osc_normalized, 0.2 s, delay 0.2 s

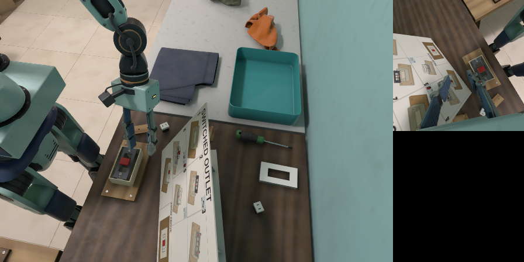R 396 -3 1005, 2 -38 -93, -98 20 -10, 50. Base. Camera 611 -326 1601, -11 54 -83, 98 18 -1

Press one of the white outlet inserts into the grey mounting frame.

[0.209, -0.010, 0.211, 0.069, -0.056, -0.123, 0.28, 0.000, 0.000, 0.000]
